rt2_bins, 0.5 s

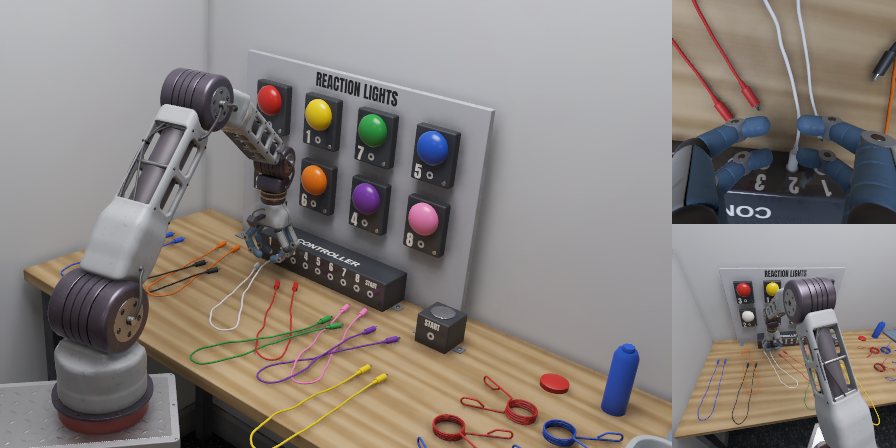R 797 -376 55, 1 -1 -100, 69 73 0, 24, tips 18 -20 131, 18 20 131, -18 20 131, -18 -20 131. Base. Camera -925 -73 893, 89 -24 -39, -23 -97 8

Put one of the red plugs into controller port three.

0 58 133 121 129 128 195 210 128 128 128 128 128 128 128 128 128 128 128 128 128 128 128
